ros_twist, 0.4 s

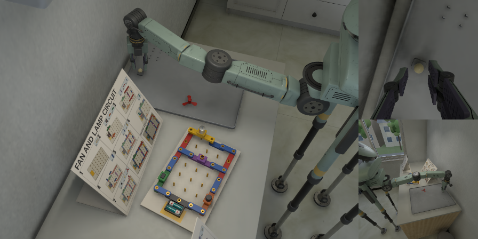R 927 -89 61, 0 0 -100, -93 -38 0, 33. Base. Camera 485 940 1227, 14 -56 -82, -96 -28 3

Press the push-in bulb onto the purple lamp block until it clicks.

twist: {linear: {x: -0.001, y: -0.002, z: -0.049}, angular: {x: 0.00, y: 0.00, z: 0.00}}
gripper: {position: 0.033}
cmd_vel: {linear: {x: 0.000, y: 0.000}, angular: {z: 0.000}}
